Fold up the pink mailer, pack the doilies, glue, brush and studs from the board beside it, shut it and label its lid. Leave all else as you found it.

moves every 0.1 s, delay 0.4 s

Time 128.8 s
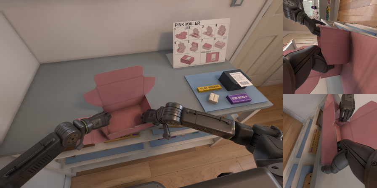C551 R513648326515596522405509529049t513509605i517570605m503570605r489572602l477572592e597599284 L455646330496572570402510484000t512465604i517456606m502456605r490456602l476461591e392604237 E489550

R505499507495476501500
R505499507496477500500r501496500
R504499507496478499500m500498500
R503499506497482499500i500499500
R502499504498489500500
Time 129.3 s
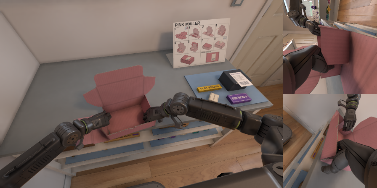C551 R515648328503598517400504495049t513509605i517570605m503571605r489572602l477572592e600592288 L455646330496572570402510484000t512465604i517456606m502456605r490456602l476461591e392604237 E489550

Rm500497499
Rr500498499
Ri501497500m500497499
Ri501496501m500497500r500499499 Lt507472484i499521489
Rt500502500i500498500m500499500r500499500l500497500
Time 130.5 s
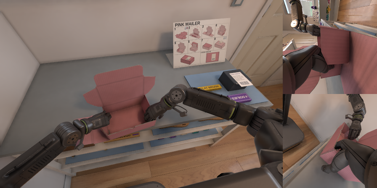C551 R517648330499599513406503465048t513512605i518573605m503572605r490570602l477568592e597591293 L455646330496572570402510484000t512465604i517456606m502456605r490456602l476461591e392604237 E489550

R499502499t500504500l500501500
R499502500t500504500
R498502500t500504500
Rt500504500 L500506499
R499502499t500504500
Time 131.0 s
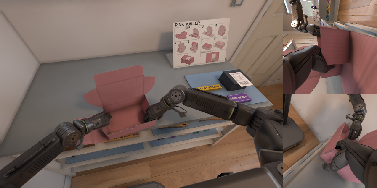C551 R516649330499599513406503465043t513517605i518574605m503572605r490570602l477563592e596591293 L455646330496572570402510484000t512465604i517456606m502456605r490456602l476461591e392604237 E489550

R499502499t500504500
hold
R499502499t500503500
Rt499504500
R500502500
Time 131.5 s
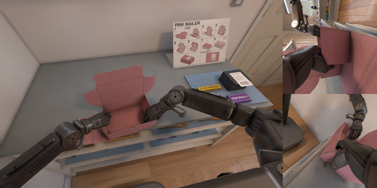C551 R515649330499599513406503465037t513523605i518574605m504572605r490570602l477564592e596591293 L455646330496572570402510484000t512465604i517456606m502456605r490456602l476461591e392604237 E489550

R500503500t500504500
R500503500t500504500
R500504500t500504500
Rt501504498i500498500m500498500l500505500
Rt502516493i500491500m500495499r500497499
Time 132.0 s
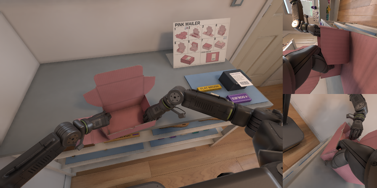C551 R515650329499599513406503465032t512528605i518574605m504572605r490570602l477564592e596592293 L455646330496572570402510484000t512465604i517456606m502456605r490456602l476461591e392604237 E489550

Rt503526486i499484499m500491498r500496499
Rt504528485i499485498m500491498r500495499
Rt503526486i499487498m500491499r500495500l500498500 Lt507472485r500502499
Rt503525487i500487498r500495500
Rr500495500
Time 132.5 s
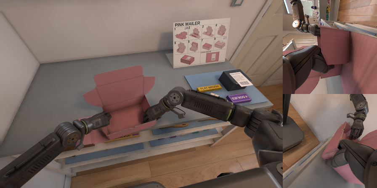C551 R515651330499599513406503465027t513532604i518572606m504571605r490569602l477568592e595592293 L455646330496572570402510484000t512465604i517456606m502456605r490456602l476461591e392604237 E489550

Rr500495499l500498500
Rr500496500
hold
R497499499498500500500r500498500l500501500
R497499500492500499500
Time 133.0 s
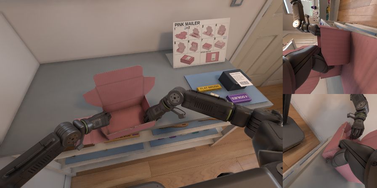C551 R515652329499599513406503465018t513536603i518566605m504566605r490565602l477567592e595592293 L454646330496572570402510484000t512465604i517456606m502456605r489456602l476462591e392604237 E489550

R498499501485501499500
R497498502480501498500
R497498502477501498500t502522488l500499500e479501516
R497498503476501498500e477498519
R497498503476501499500e477495520
R498500503475502498500t502524487i500491499r500499500e475495520
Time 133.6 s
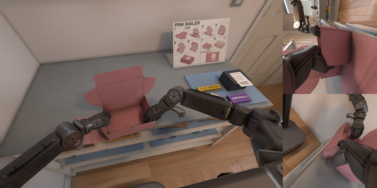C551 R516652329500600505406502465016t513537602i518566605m504566605r490565602l477567592e593593294 L454646330496572570402510484000t512465604i517456606m502456605r489456602l476462591e392604237 E489550

R498502504475503498500t503526485i500493499m500497499r500502500l500501500e474496519
R499504504480503498500t505528484i500493499
hold
Rr500499500l501500500
Rr500497500
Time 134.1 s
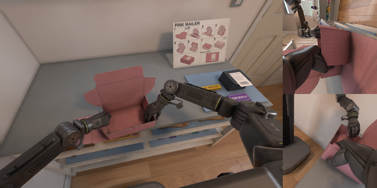C551 R515650330502597476406493466015t512534604i518561605m504562604r490563602l477566592e586591302 L454646330496571570402510484000t512465604i517456606m502456605r489456602l476461591e392605238 E489550

hold
Rr500501500
Rt504523489i500499500m500502501r500503500
Rt503518492i500503500m500503501
R501509503t502514494i500504500m500504501r500501500e491500505
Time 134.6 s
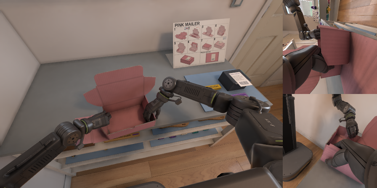C551 R515649330503594467406491466015t512532604i518560605m504561604r490563602l477566592e583590305 L454646331496571570402510484000t512466604i517456606m502456605r489456602l476461591e392605239 E489550

R501510502t502511495i500505500m500504500r500499500e491499506
R501511502t501510496i500504500m500503500l500501500e491498506
R502511502t501509497i500503500e491500505
Rt501508497i500503500m500501500e490502504
hold
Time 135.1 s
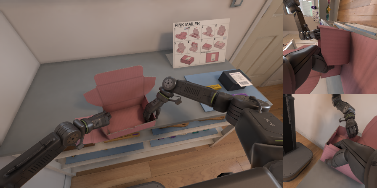C551 R515649330502594467406490466021t512531605i518565605m504565605r490565602l477566592e583589306 L455646331496571570402510484000t512466604i517456606m502456605r489456602l476461591e392605239 E489550

R503511502t500507498m500501500
Ri500501500
hold
Rt500507498i500501500
Rt500509497
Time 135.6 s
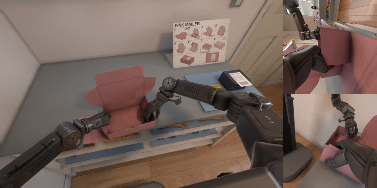C551 R515649330502594466406490467026t513529605i518569605m503567605r490565602l476567592e583587307 L455646331496571570402510484000t512466604i517456606m502456605r489456602l476461591e392605239 E489550

R502511501t501512496i500498500m500499500 Lt507473486i499521489m502508496r500502500l502502499
R501511501e490502504
R500512501t501512496e490501505
R499511500e490500505 Lm500506497r500503499
R498511500t500513496
R498511499
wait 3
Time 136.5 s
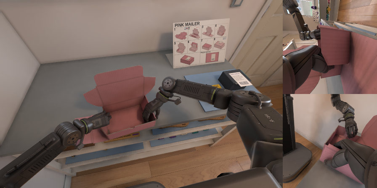C551 R514649330502594466406490467025t514529605i518567605m503567605r490565602l476567592e583586308 L454646331496571570402510484000t512466604i517456606m504456605r489456602l476462591e392605239 E489550

R499509500
R499508500
R499506500
R500504500 L500506500
L500504501
L499501501497500499500
R499505500 L499499502496500498500
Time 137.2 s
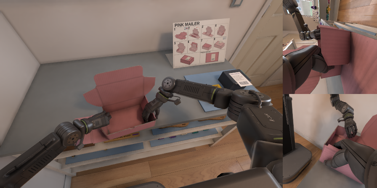C551 R514649330501594465406490468027t513528605i518567605m503567605r490565602l476567592e583586308 L454646331496571570402510484000t512466604i517456606m504456605r489457602l476462591e392605238 E489550

L499497502496500498500
R499506500 L499497502497500498500
R499507500 L500498501
R499508500 Lr501504499
R499510500
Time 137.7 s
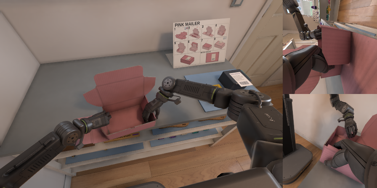C551 R514649329502593464406490468027t512528605i518567605m503567605r490565602l476567592e583585307 L454646330496573568402511483000t513466604i518456606m504456605r489457602l477462591e391604239 E489550

R499510500
R499511500
Lr501505498l500501500
R499511499
hold
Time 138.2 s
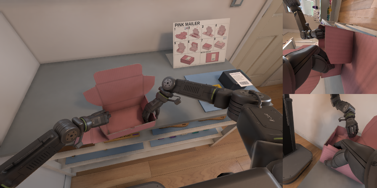C551 R514649330502593464406490468027t513528605i518567605m503567605r490565602l477567592e583586307 L454645331497575567402511483000t513466604i518456606m504456605r489457603l477462591e391603239 E489550

hold
hold
hold
Lr501506497l499501500
hold
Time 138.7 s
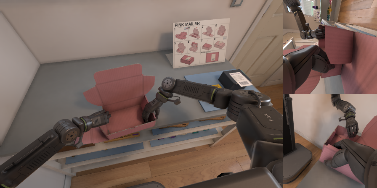C551 R514649330502594465406490468027t514527605i518567605m503567605r490565602l476567592e582586308 L454645331497574567402511483000t513466604i518456606m504456605r489457603l478462591e391603240 E489550

hold
Lr502506497l500499500
Rt500518494i499498500m500499500
Rt502527488i499492499m500496499r500498500l500499500
Rt503534482i499488498m500494499
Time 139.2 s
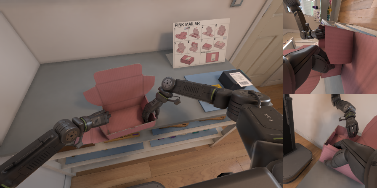C551 R514649330502594465406490468027t514527605i518567605m503567605r490565602l476567592e582586308 L454645331497574567402511483000t513466604i518456606m504456605r488457603l478462591e391603240 E489550

R500509499t503534482
Rr500501500
Rt503533483r500502500l501500500
hold
R499508499r500499500
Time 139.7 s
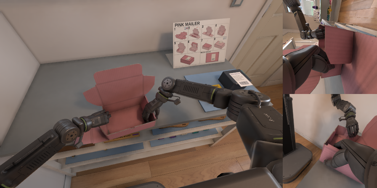C551 R514650330503594465406491467020t514529605i517561604m503563604r490564602l476566592e582586308 L454645331497574567402511483000t513466604i518456606m504456605r488457603l477461591e391603240 E489550

R500507499r500498500
hold
R500506499r500501500 Lt505473486r502507496
R500505499r500502500
hold
R500505499r500499500
Rr500498500
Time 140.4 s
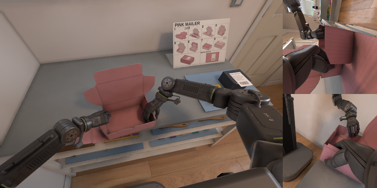C551 R514649330504594465406491466016t514530605i517559604m504561604r490565602l476566592e582585308 L454645331497575567402511483000t512466604i518456606m504456605r489457603l477461591e391603239 E489550

hold
Rr500501500
Rr500502500
hold
R500506499t502525488i501500500m500502500r500500499
R499508499t501520492i501503501m500503501r500499500
R499510499t500516494i500505501m500504501l501501500
R499511499t500513495i500505501m500504501
R499513500t500512496i500505500r500501500
R499515500t499511496i500504500m500502500
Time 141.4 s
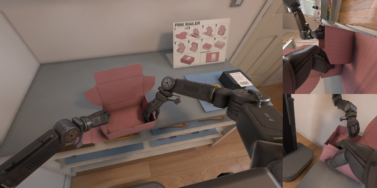C551 R514649330504594465406491466017t514530605i517560604m503562604r490565602l476566592e582585308 L454645331497575567402511483000t512466604i518456606m504456605r489457603l477461591e391603239 E489550

R499515499t499510497i500503500m500502500
Rt498510497i500502500
Ri500502500
Rt498510497l501501500
Lr502508496
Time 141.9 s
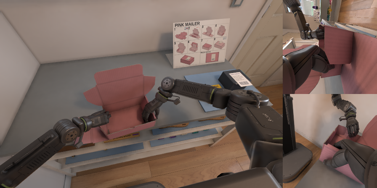C551 R514650330503594466406491467027t515528605i517567605m503566605r490566602l476567592e582586308 L454645331497574567402511483000t512466604i518456606m504456605r489457603l477461591e391603240 E489550

hold
Rt498510498l500501500
hold
hold
Rl501501500
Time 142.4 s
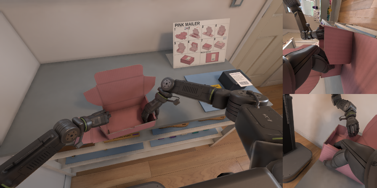C551 R513650330502594466406491467030t515526605i517569605m503568605r490566602l477568592e582586308 L454645331497574567402511483000t512466604i518456606m504456605r489457603l477461591e391603240 E489550

Ri500501500m500501500
hold
Rt498513496i500499500m500500501r500499500l501501500
R502512500493502497500t500523492i500493500m500497500r500498500
R503512500493502496500t501533485i500487499m500493499r500497500 Lm500505498r502509495l499499500
R503511500493502495500t502536482i500486498m500493498
R503511500493502495500t502536482i500489498m500493499r500496499
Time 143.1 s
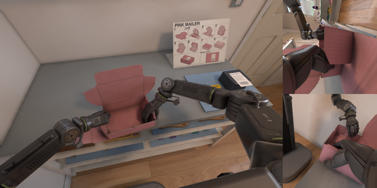C551 R513651330502594466406490468031t515525606i517570605m503568605r490566602l476569592e582586308 L454645331497574567402511483000t512466604i518456606m504456605r489457603l477461591e391603240 E489550

R503511500493502495500m500496499r500498500
R503510500493503495500
Rr500498500
hold
hold
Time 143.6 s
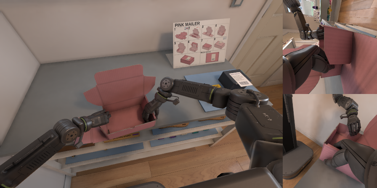C551 R514651331507594468406496467019t515530605i518561605m503563604r490563602l476570592e582585308 L454645331497574567402511483000t512466604i518456606m503456606r489457602l476460591e391603240 E489550

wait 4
R502509500
R502508499
R502507499
R502505500
R502504500
R502503500
R501502499
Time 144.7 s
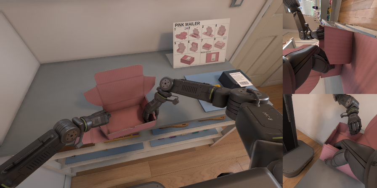C551 R514650330509594468406498467019t515530605i518562605m503563604r490564602l476570592e582585308 L454645331497575567402511483000t513466604i518456606m503456606r489457602l476460591e391603240 E489550

R501501499
R501501499
Lt504473487m501506497r502509495l501500500
R501502499
hold
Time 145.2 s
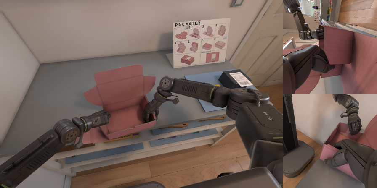C551 R514650330510594467406498467019t514531605i517562605m503563604r489564602l477570592e582585308 L454645330497575567402511483000t513466604i518456606m503456606r489457602l476460591e391603239 E489550

hold
R501503499495502499500t501518493i500496499m500498499r500499500
R501504499t501500500i500501500m500500501r500500501l501500500 Lm500505498r501508495
R502504499496502498500t500499500m500501500r500501500l500501500
R502504500t500499500i500502500m500502500r500502500l500502500
R502505500497502497500t501499499i500503500m500503499r500503499l500502500
Rt499502499i500498501m500498501r500496500l500498500
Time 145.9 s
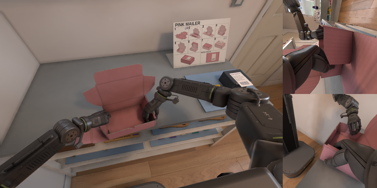C551 R514650330510593466406498467019t514531605i517562605m503563604r489564602l477570592e582584308 L455645330497575566402511483000t513466604i518456606m504457606r490457602l477460591e391603239 E489550

Ri500496500l500496500
Rt499500499
Ri500497500r500500499l501497500
Rt501512496i500495499m500498499r500497499l501492500
Rt503524490i500489497m500495498r500496499l501492500
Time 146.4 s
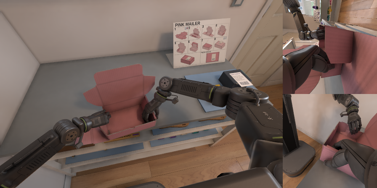C551 R515650330512593466405500468025t513527605i517564605m503565604r489566602l476571592e582584308 L455645330497575566402512483000t513466604i518456606m504456606r490457602l477460591e391603239 E489550

Rt504532484i500484495m500492497
Rt504530485r501495499l500500499
Rl500500499 Li498520490m500506497r500507496
Rr501495499l500499500
hold
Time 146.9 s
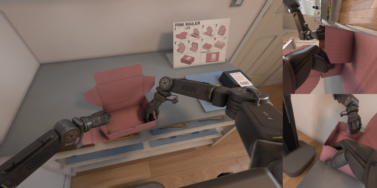C551 R515650330512593466405501468018t513530604i518559605m503562604r489562602l477561592e581584308 L455645330497575566402512483000t513466604i518456606m504456606r490457602l477460591e391603239 E489550

Rl501498500
Rm501494499
hold
hold
hold
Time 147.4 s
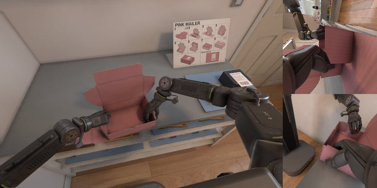C551 R515650330512593467405501468016t513530604i518559604m503561604r490561602l476560592e581584308 L454645330497575566402512483000t513466604i518456606m504456606r489457602l477460591e391603239 E489550

R502504499497502501500
R502503499499502502500
R502502499501501504500e506499497
R502501499502501504500i499487497l500499500
R502500499503501505500i499488497
R502499498504502506500m500497499r499498500l501499500
